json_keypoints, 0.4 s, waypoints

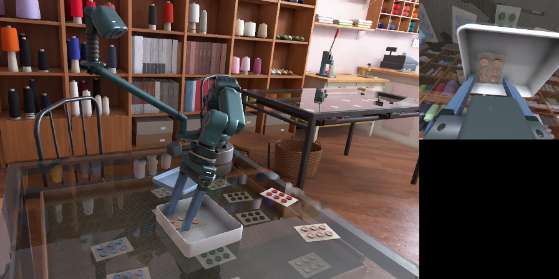R 360 -280 25, 3 -34 -94, 100 8 0, 64. Camera 936 -536 426, -83 46 -32, 46 88 8
{"arm": {"points": [356.9, -238.8, 137.7, 318.2, -283.3, 25.0, 402.1, -276.6, 25.0]}}

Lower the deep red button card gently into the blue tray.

{"arm": {"points": [348.5, -189.0, 178.2, 322.2, -217.2, 57.0, 404.1, -230.2, 71.5]}}
